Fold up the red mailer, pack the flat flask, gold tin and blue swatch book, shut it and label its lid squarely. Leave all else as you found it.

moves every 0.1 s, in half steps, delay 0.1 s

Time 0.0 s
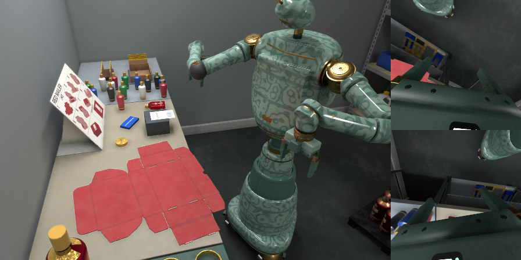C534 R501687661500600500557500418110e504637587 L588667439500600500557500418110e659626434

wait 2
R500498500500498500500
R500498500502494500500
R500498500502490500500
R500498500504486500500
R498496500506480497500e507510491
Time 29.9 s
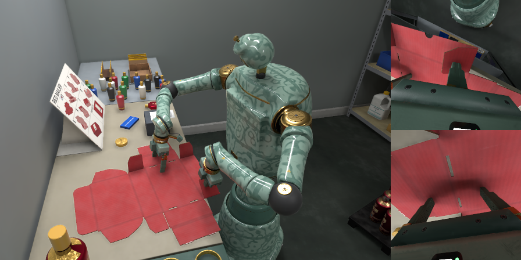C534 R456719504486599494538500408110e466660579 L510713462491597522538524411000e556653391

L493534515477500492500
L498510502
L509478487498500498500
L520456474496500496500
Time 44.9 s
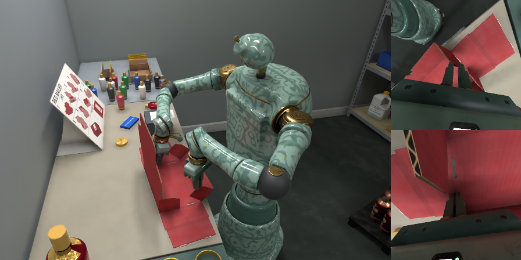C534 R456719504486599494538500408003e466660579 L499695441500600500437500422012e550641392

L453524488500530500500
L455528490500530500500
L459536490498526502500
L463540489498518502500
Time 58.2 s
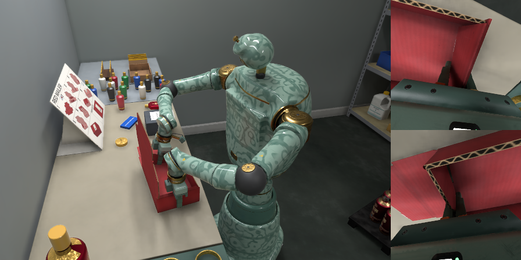C534 R456719505480598493534500406003e466660580 L482717441500600501534501406021e541646399

L504500496496502498490
L502500498494502497493
L502498500498500498494
L502498502500500500495
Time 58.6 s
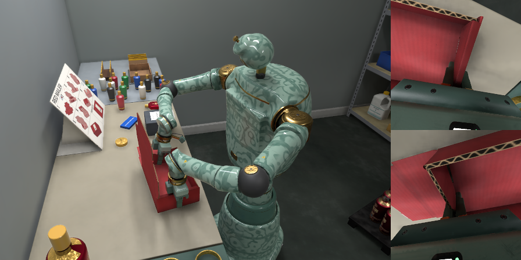C534 R456719505480598493534500406003e466660580 L483717439500600499534499406010e540645399

L502498502502502500495
L500498502502502500495
hold
R500504500500500500508 L500500502500502502508
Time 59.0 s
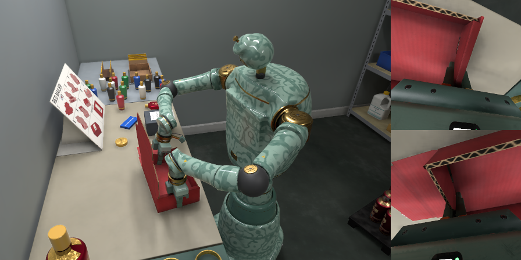C534 R456719505480598493534500406003e466660580 L483717439500600499534499406010e540645399

R500510500 L498498502497502514500
R502518500 L496498498492502527500
R502520500 L492496499489502535508
L490496497488502539500
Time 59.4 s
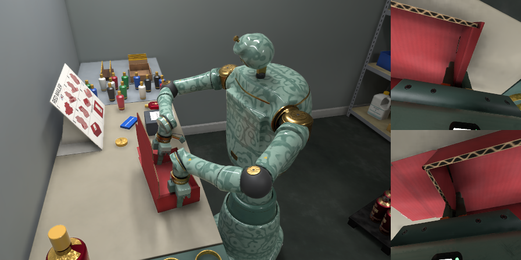C534 R456719505480598493534500406004e467660580 L482716439486599494534499406011e543646397

L490496497488502539500
L490494499489502537500
L492492499489502537500
L492494499489502535500
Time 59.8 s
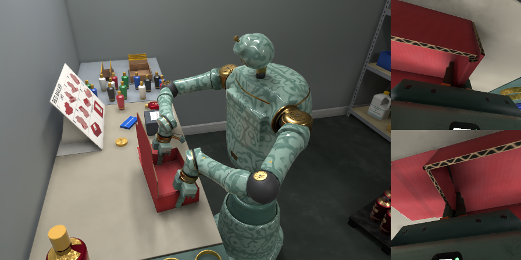C534 R456719505479598493534500406004e466660580 L481716438464592485535499406011e547648394

L492506501492502527500
L494520501
L496528502499504510500
L498532502
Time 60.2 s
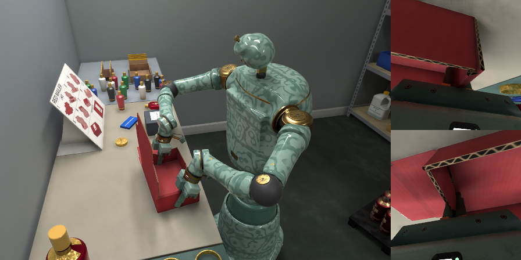C534 R456719505479598493534500406004e466660580 L480715438455588482535499406011e549650394

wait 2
L498532502
L498534502
L498536502
L498538502
hold
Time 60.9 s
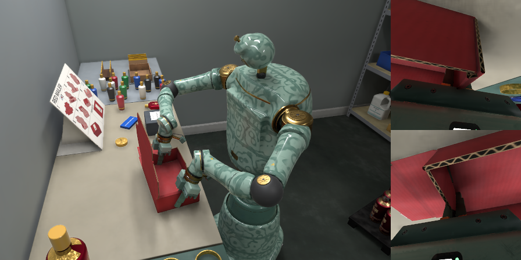C534 R456719505479598493534500406004e466660580 L480715438455587483535499406011e549650394

hold
R499482508502500498510 L498528500498502504490
R499444514 L498518500
R497410514500500498500 L496516498
R497410516502500496500
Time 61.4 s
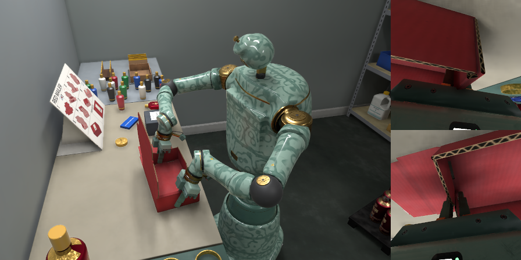C534 R456712507480598493534500406014e465654582 L480715439454587483533499406010e549650394

R482438540503500494500
R464476564503500492500
R449508585503500490500
R444524593505500488500
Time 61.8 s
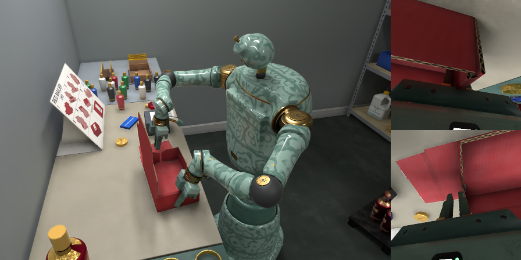C534 R452701516485599494534500406014e466649593 L480715439455587483533499406010e549650394

R442532596505500488500
R442534596505500488500
R442534596505500489500
R446534589505500489500
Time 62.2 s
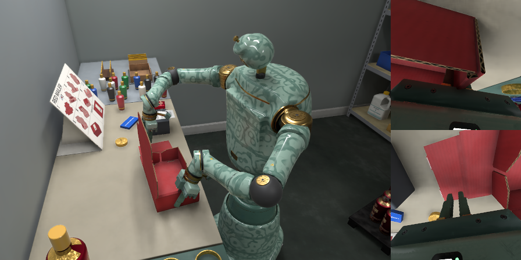C534 R440708536494600497534499406014e471651605 L480715439455588483533499406010e549650394

R460548566505500491500
R477560536503500492500
R491556511
R498538498
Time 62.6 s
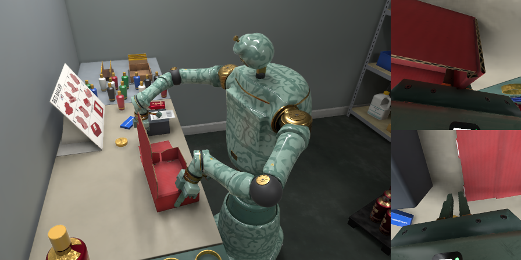C534 R433718549500600500534500406014e473655607 L480715439455588483533499406010e549650394

R502522496 L500516496499498506500
hold
L498516496
hold
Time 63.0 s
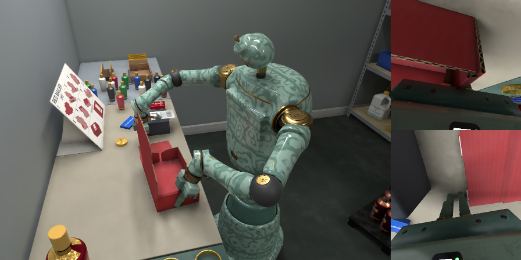C534 R433720549500600500534500406014e473656606 L480715439455588483534499406010e549650394

R502514496500502500486
R505512491
R511510485
R514508479500502498500
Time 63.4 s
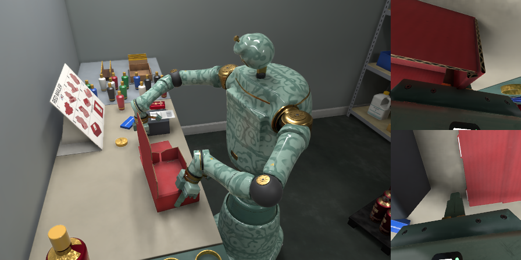C534 R433720548499600500533501406000e473656606 L480715439455588483534499406010e549650394

R520504474498502498500
R516500478494502497500
R509492487489502495500
R503476492479502492500
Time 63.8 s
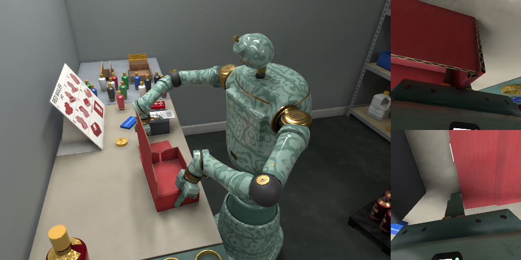C534 R436720545501600499532499405000e473656606 L480715439455588483534500406010e549650394

R505462488469500491500
R506456481465498487500
R510458475465498487500
R513460467465500487500
